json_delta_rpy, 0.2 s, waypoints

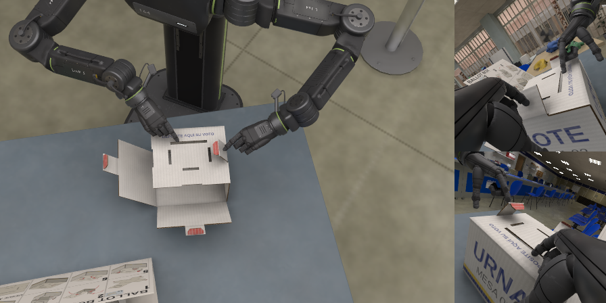R 409 138 141, -15 41 -90, 64 73 23, 52, tips 12 -5 104, 12 84 105, 5 37 63, -8 33 55, -18 33 50. L 392 331 159, 20 -40 -89, -74 53 -41, 51, tips 13 4 105, 12 -81 105, 6 -37 62, -8 -34 55, -18 -33 50. Base. Camera 1065 474 1489, -43 -11 -90, -36 93 6

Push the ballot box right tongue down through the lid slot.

{"right": {"position": {"x": 0.2, "y": -0.3, "z": -5.5}, "rotation": {"roll": -0.8, "pitch": 0.8, "yaw": -0.1}, "grip": 0.61, "thumb": {"thumb_x": -0.3, "thumb_y": 0.4, "thumb_z": 0.2}, "index": {"index_x": -1.5, "index_y": -6.1, "index_z": 1.1}, "middle": {"middle_x": -0.7, "middle_y": -0.4, "middle_z": -0.1}, "ring": {"ring_x": 0.0, "ring_y": 0.0, "ring_z": 0.1}, "little": {"little_x": 0.1, "little_y": 0.1, "little_z": 0.0}}, "left": {"position": {"x": 4.6, "y": -7.7, "z": -1.7}, "rotation": {"roll": 2.7, "pitch": 1.3, "yaw": 0.1}, "grip": 0.64, "thumb": {"thumb_x": 0.0, "thumb_y": 0.1, "thumb_z": 0.0}, "index": {"index_x": 0.9, "index_y": -2.4, "index_z": -0.5}, "middle": {"middle_x": 0.0, "middle_y": -0.1, "middle_z": 0.0}, "ring": {"ring_x": 0.0, "ring_y": 0.0, "ring_z": 0.1}, "little": {"little_x": 0.1, "little_y": 0.0, "little_z": 0.1}}}
